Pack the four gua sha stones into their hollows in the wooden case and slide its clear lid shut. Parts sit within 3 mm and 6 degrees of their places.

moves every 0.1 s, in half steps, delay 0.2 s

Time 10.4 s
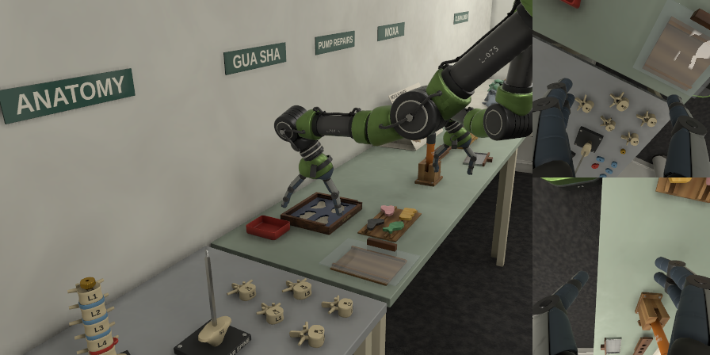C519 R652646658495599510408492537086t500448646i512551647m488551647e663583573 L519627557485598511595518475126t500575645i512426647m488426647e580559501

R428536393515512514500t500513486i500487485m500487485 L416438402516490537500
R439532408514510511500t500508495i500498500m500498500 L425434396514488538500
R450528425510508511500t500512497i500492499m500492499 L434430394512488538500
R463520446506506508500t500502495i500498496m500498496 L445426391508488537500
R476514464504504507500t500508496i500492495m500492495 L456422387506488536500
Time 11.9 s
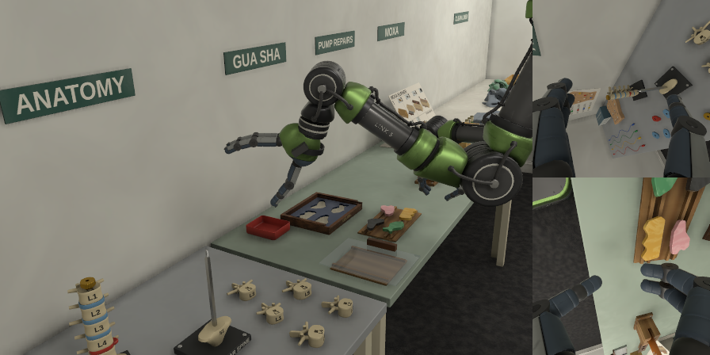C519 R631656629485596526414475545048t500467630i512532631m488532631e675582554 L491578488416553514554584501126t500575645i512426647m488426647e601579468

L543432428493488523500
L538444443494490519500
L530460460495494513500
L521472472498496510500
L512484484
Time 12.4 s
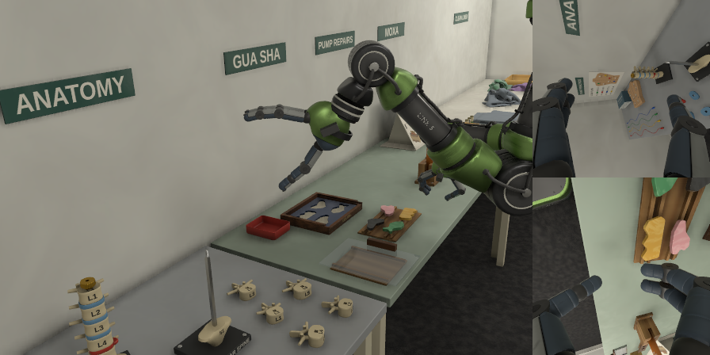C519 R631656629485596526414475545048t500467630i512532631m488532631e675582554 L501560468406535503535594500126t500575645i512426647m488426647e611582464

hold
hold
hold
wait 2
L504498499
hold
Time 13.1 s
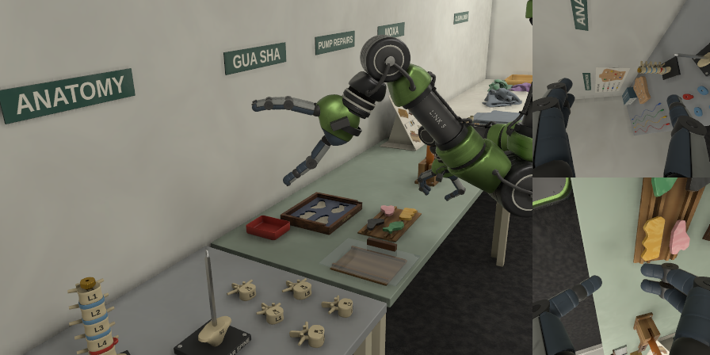C519 R631656629485596526414475545048t500467630i512532631m488532631e675582554 L502557465405532502532595500126t500575645i512426647m488426647e612582463

L504498499
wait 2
R502496500 L502494500
R502484500e500486502 L502484500e500486500
R502474500e500474502 L502474500e500474500
R502474499e500472502 L504474499e504472501
L504486499
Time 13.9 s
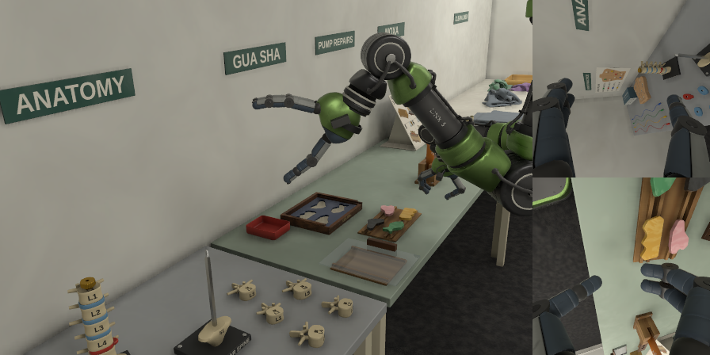C519 R631653629485596526414475545048t500467630i512532631m488532631e675580554 L502555465405532502532595500126t500575645i512426647m488426647e612580463

hold
hold
hold
hold
B503499500
B505499500
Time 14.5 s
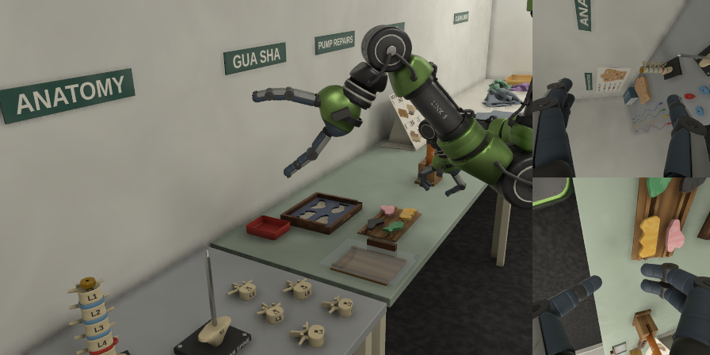C519 R631652629485596526414475545048t500467630i512532631m488532631e675578554 L503553465405532502532595500126t500575645i512426647m488426647e613578463

hold
B501499500
B501499500
B502499500
B503499500
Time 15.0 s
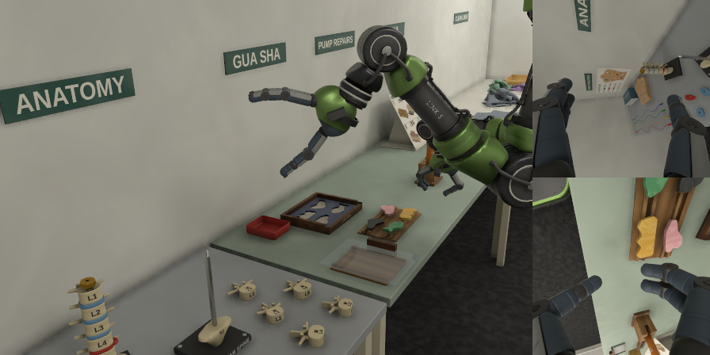C519 R630652630486596526414475545048t500467630i512532631m488532631e674578555 L501553466405532502532595500126t500575645i512426647m488426647e611578464

B504499500
B505499500
B506499500
B506498500
B507498500
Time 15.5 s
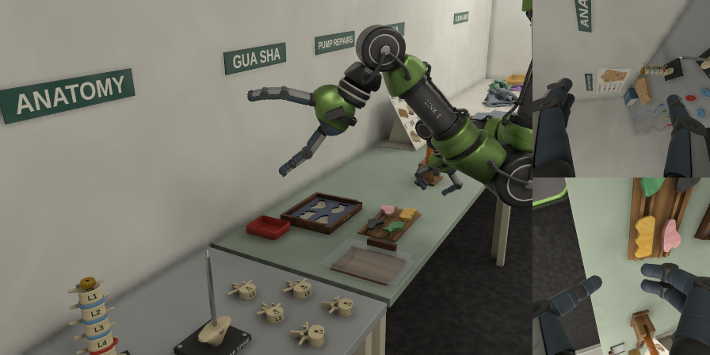C519 R629652631485596526414475545048t500467630i512532631m488532631e672578557 L500553467405532502532595500126t500575645i512426647m488426647e609578465

B508497500
B508497500
B508497500
B509498500
B510498500
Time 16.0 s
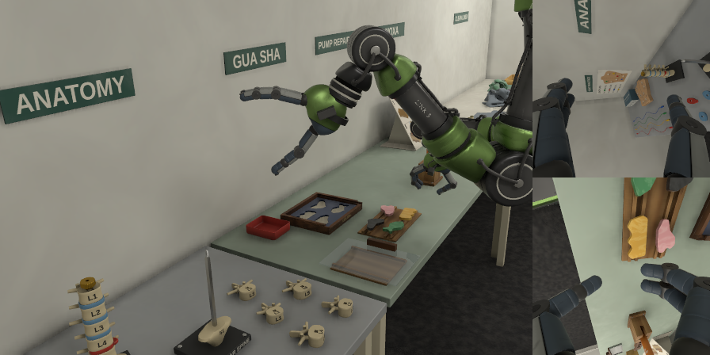C519 R625652633485596526414475545048t500467630i512532631m488532631e669578559 L497553469405532502532595500126t500575645i512426647m488426647e607578467

B510497500
B510497500
B510497500
B511497500
B511496500
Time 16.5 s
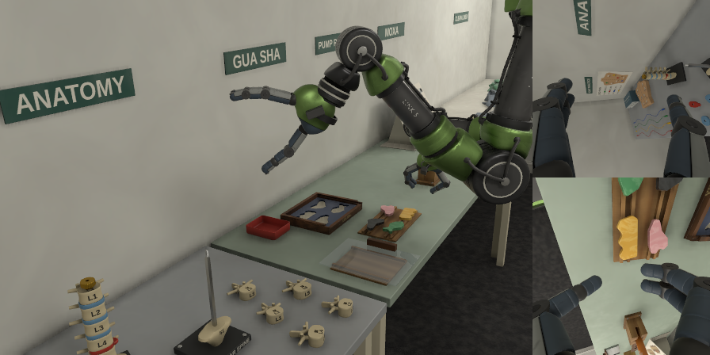C519 R621652636485596526414475545048t500467630i512532631m488532631e665578562 L492553472405532502532595500126t500575645i512426647m488426647e602578470

B510497500
B510497500
B510497500
B510497500
B509497500
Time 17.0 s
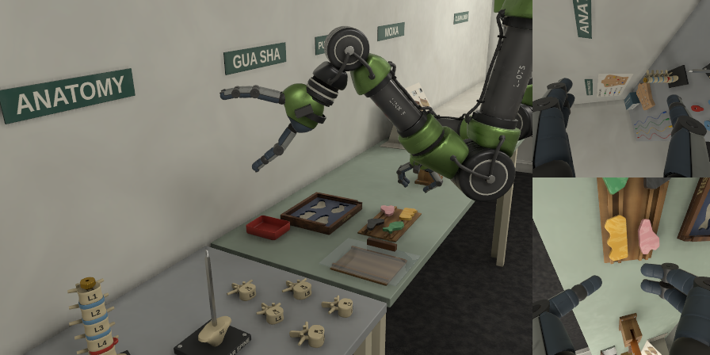C519 R616652640485596526414475545048t500467630i512532631m488532631e660578565 L487553476405532502532595500126t500575645i512426647m488426647e597578474

B508497500
B508498500
B508498500
B507498500
B506498500
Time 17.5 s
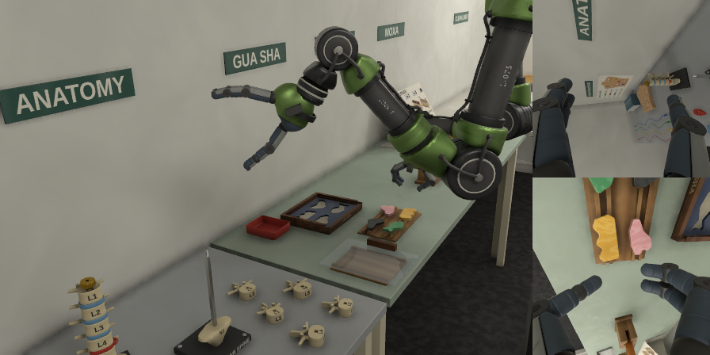C519 R612652643485596526414475545048t500467630i512532631m488532631e656578568 L483553479405532502532595500126t500575645i512426647m488426647e593578477

B505498500
B505499500
B504499500
B503499500
B502499500
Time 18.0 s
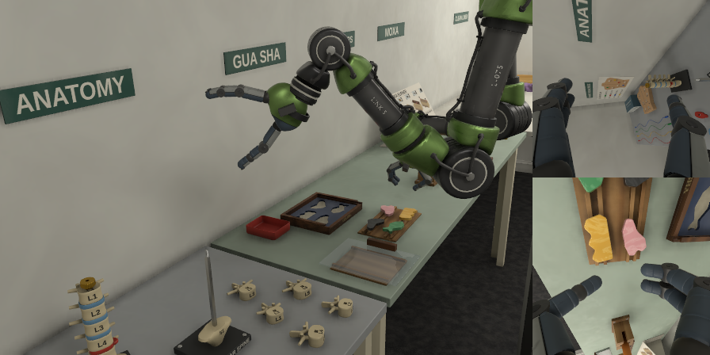C519 R609652644485596526414475545048t500467630i512532631m488532631e653578570 L480553481405532502532595500126t500575645i512426647m488426647e590578479

hold
hold
hold
hold
hold
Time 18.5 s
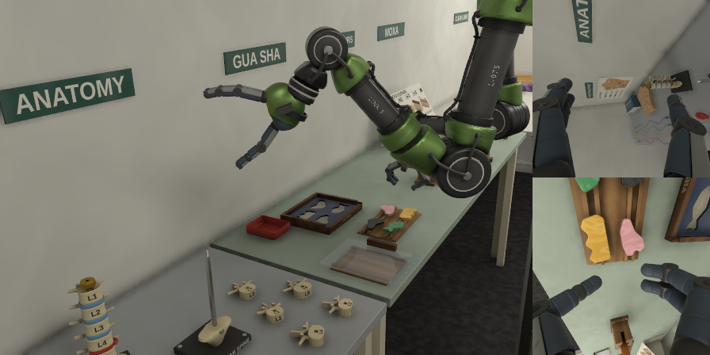C519 R608652645485596526414475545048t500467630i512532631m488532631e652578570 L480553481405532502532595500126t500575645i512426647m488426647e590578479

hold
hold
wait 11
R503504495494500499500
R507510487489500495500
R513526480480498489500
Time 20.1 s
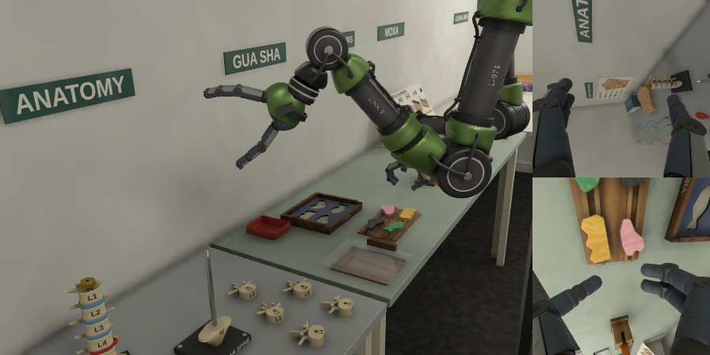C519 R608652645486596525414475545048t500467630i512532631m488532631e652578571 L480553481405532502532595500126t500575645i512426647m488426647e590578479

R514542476475498486500
R514556475471500483500
R510560476471500483500
R506552483478502487500
R504538491486502491500
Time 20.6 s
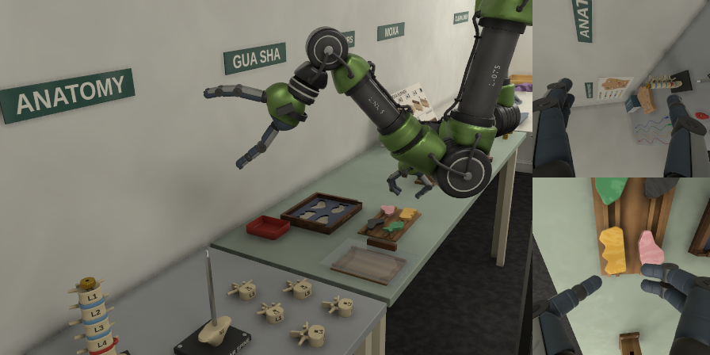C519 R611662639496600507412493548048t500467630i512532631m488532631e647579577 L480553481405532502532595500126t500575645i512426647m488426647e590578479

R503520495
hold
hold
hold
hold
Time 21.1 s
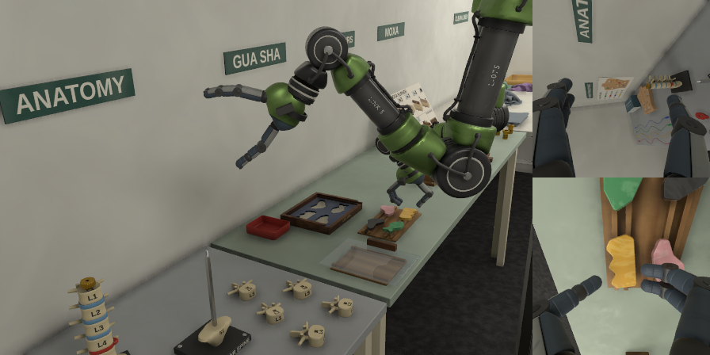C519 R611667638500600500413500549048t500467630i512532631m488532631e644580581 L480553481405532502532595500126t500575645i512426647m488426647e590578479

R498510501500498500500
R495522503
R496528501498498500500
R500526500
R500522500
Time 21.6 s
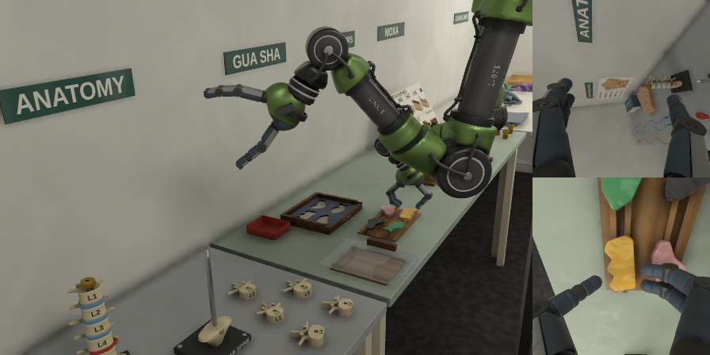C519 R611669638500600500412500548048t500467630i512532631m488532631e643580582 L480553481405532502532595500126t500575645i512426647m488426647e590578479

R502518500
R502512499
R502506499
hold
hold
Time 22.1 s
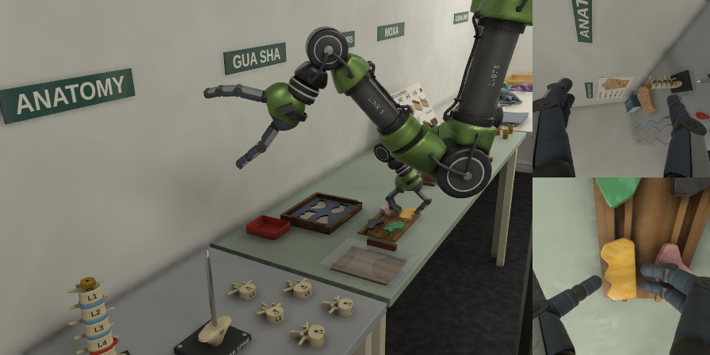C519 R611674638500600499412501548048t500467630i512532631m488532631e641580585 L480553481405532502532595500126t500575645i512426647m488426647e590578479

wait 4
R502498499
hold
hold
hold
Rt500505500i500495500m500495500
hold
Rt500505500i500495500m500495500
Rt500505500i500495500m500495500
Rt500505500i500495500m500495500
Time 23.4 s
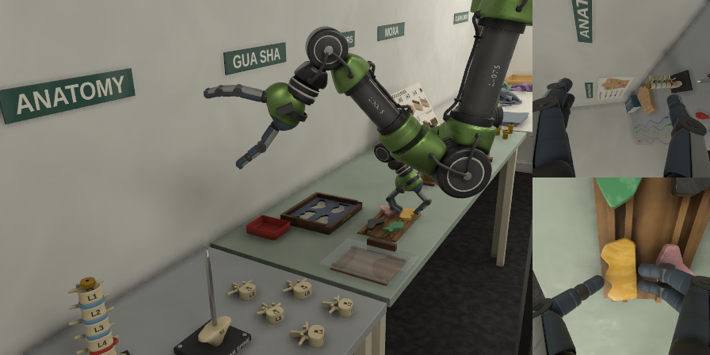C519 R611674638500600499412501548039t500471630i512528631m488528631e641580585 L480553481405532502532595500126t500575645i512426647m488426647e590578479

Rt500505500i500495500m500495500
Rt500501500i500499500m500499500
Rt500503498i500498499m500498499
Rt500503498
Rt500504498i500497499m500497499
R502496500t500504499
Ri500496499m500496499
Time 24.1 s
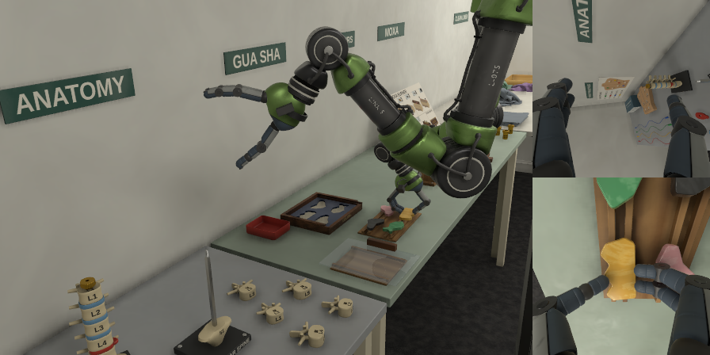C519 R611674638500600499412501548030t500476629i512524631m488524631e641580585 L480553481405532502532595500126t500575645i512426647m488426647e590578479

R502490500t500505498
R500484498500498500500i500495498m500495498
R494476499500492500500t500507497
R485470501500484500500
R470464503501470502500
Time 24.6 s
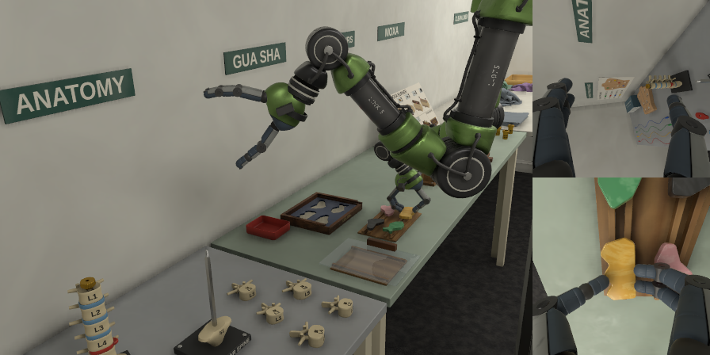C519 R611672638500600499412501547030t500476629i512524631m488523631e642580584 L480553481405532502532595500126t500575645i512426647m488426647e590578479

R456462504500456502500t500508496i500493497m500494497
R437464506500438500500
R422468509500424500500t500509495m500493497
R410474508500412500500
R402478508500404502500t500511495i500492497m500492497
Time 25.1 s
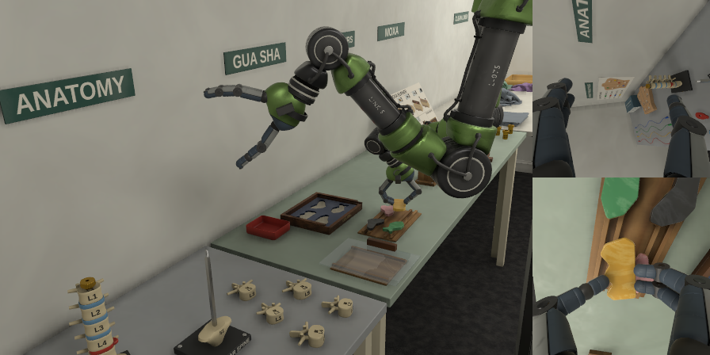C519 R599664639500600500401500510030t500476629i512524631m488523631e641580585 L480553481405532502532595500126t500575645i512426647m488426647e590578479

R395482509500398502500
R395486509501396502500
R395490509501396502500t500512494i500491496m500491496
R395494509502396500500
R395496509500396500500
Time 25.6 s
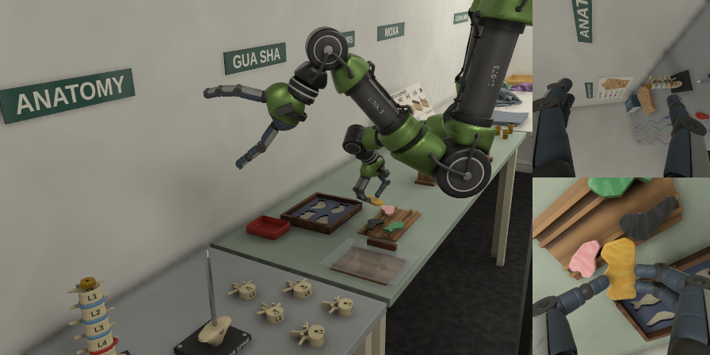C519 R576660641500600500422500437030t500477629i512524631m488524631e634579589 L480553481405532502532595500126t500575645i512426647m488426647e590578479

R395498509500396502500
R395502509500396502500
R395504509501396502500
R395506509501396502500
R397508509500398502500
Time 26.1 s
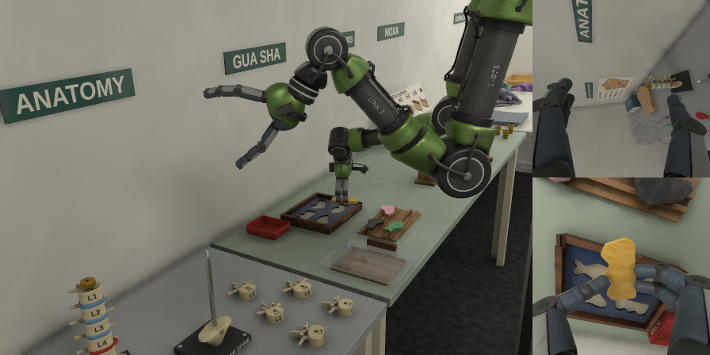C519 R552660644501600500492500400030t500477629i512524631m488524631e625578592 L480553481405532502532595500126t500575645i512426647m488426647e590578479

R403510510499404504500
R411514510499414504500
R426516509499426504500
R439516508500440502500
R455516506500456502500
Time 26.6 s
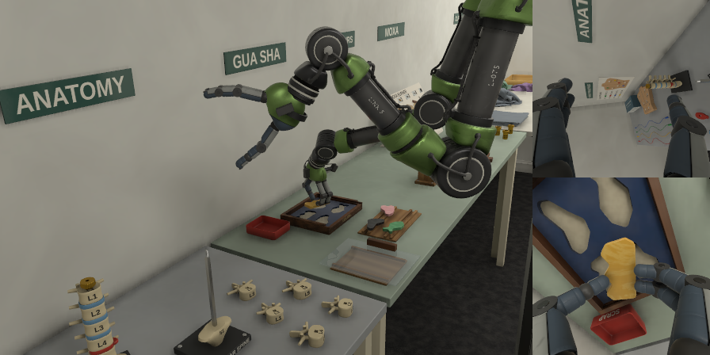C519 R532663645501600500556499417030t500477629i512524631m488524631e615575596 L480553481405532502532595500126t500575645i512426647m488426647e590578479

R472516504500470502500
R487514501500482502500
hold
hold
hold
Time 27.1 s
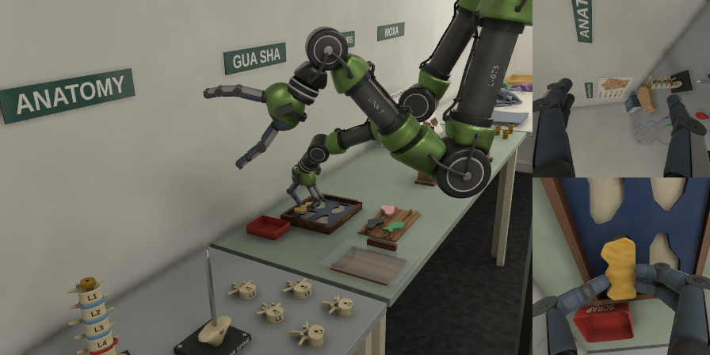C519 R524667646500600500577500436030t500477629i512524631m488524631e606571601 L480553481405532502532595500126t500575645i512426647m488426647e590578479

R502508499500500502500
R502520500500498502500
R502526500
R502522500500498500500
R502516500
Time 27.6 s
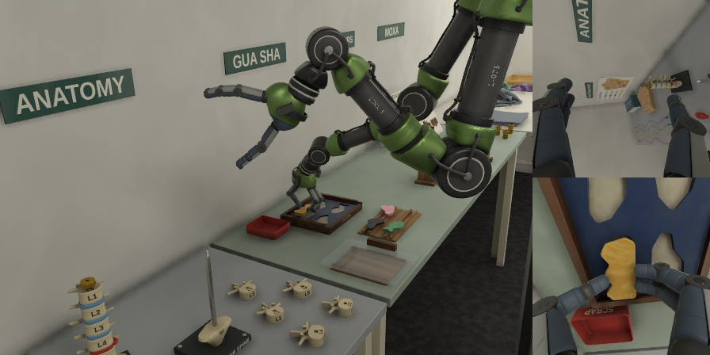C519 R524670646500600500578500437030t500477629i512524631m488524631e605570602 L480553481405532502532595500126t500575645i512426647m488426647e590578479

R502510499
R502504499
R502500499
R502500499
R502502499
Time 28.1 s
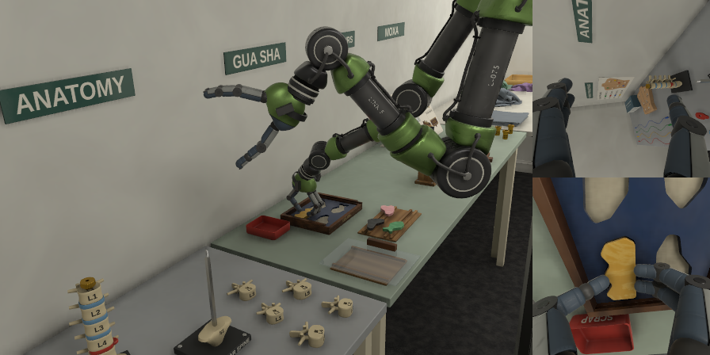C519 R523673646500600500578500438030t500477629i512524631m488524631e602568604 L480553481405532502532595500126t500575645i512426647m488426647e590578479

hold
R502502500
hold
R502502500
R502500499
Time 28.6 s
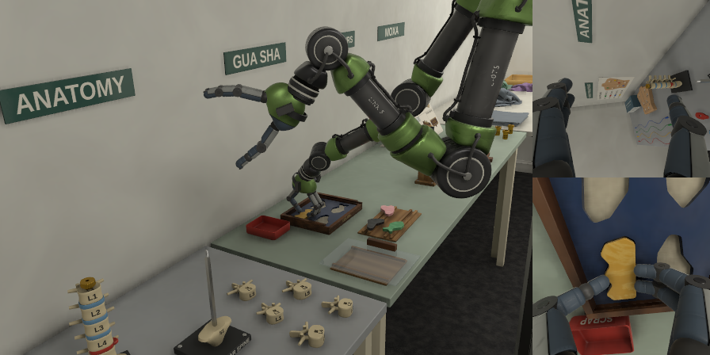C519 R523674646500600500578500438030t500477629i512524631m488524631e601568604 L480553481405532502532595500126t500575645i512426647m488426647e590578479

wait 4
R502496500
hold
hold
hold
R502496499t500506497i500495498m500495498
R502494499t500499500i500499500m500499500
Rt500498500i500502500m500502500
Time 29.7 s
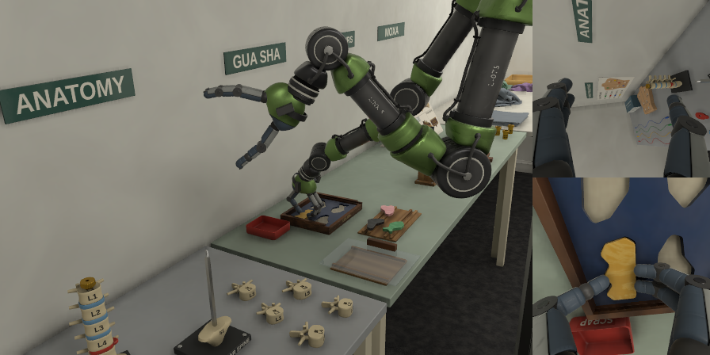C519 R523674647500600500578500438030t500477629i512524631m488524631e600567605 L480553481405532502532595500126t500575645i512426647m488426647e590578479

R504494499t500497500i500503500m500503500
R504490499500502500500t500494500i500506500m500506500
R507484497502506500500t500494500i500505500m500506500
R512474494501516502500m500504500
R518468492501530502500
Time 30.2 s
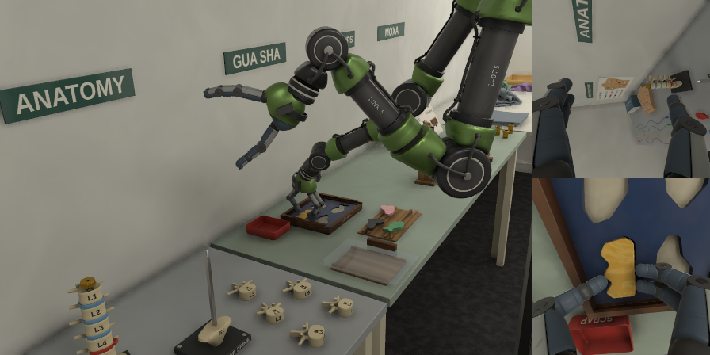C519 R524673647500600500578500437038t500472629i512527631m488527631e602569603 L480553481405532502532595500126t500575645i512426647m488426647e590578479

R530466486501552504500
R539466484503570505500
R547472482503588507500
R552476481502600509500
R554484480500608508500
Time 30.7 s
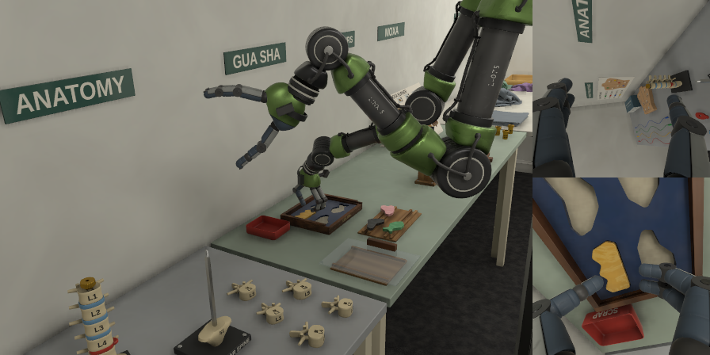C519 R528667644498600501557502418044t500469629i512530631m488530631e611573598 L480553481405532502532595500126t500575645i512426647m488426647e590578479

R554488478498610508500
R556494478496610507500
R557496476496610509500
R557498476494610509500
R557498476494610509500
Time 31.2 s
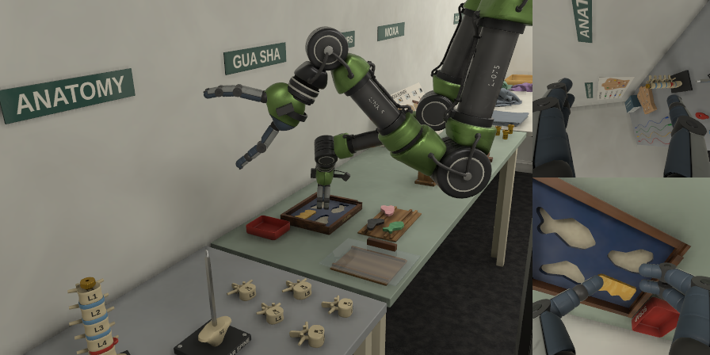C519 R540663640493600505480503402044t500469629i512530631m488530631e616575593 L480553481405532502532595500126t500575645i512426647m488426647e590578479

R557500476492608508500
R559502477490608508500
R559502477488608507500
R558500479488610507500
R558502479488608506500
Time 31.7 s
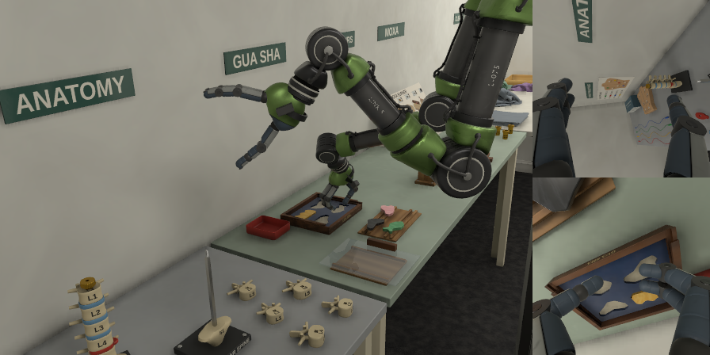C519 R552663635490599508413495451044t500469629i512530631m488530631e618576593 L480553481405532502532595500126t500575645i512426647m488426647e590578479

R560502479488608506500
R561502477489608504500
R563502478487608503500
R560502479487604501500
R558502481486598497500
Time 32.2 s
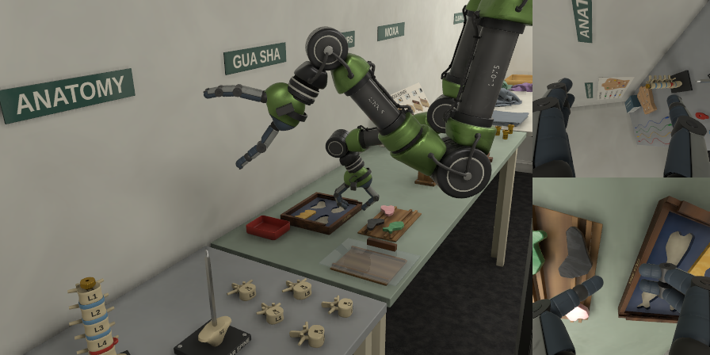C519 R565664630491599507406490533044t500469629i512530631m488530631e625578593 L480553481405532502532595500126t500575645i512426647m488426647e590578479

R551504483489584495500
R542506487489568493500
R531510491493548494500
R520512494493530494500
R511510496497516495500
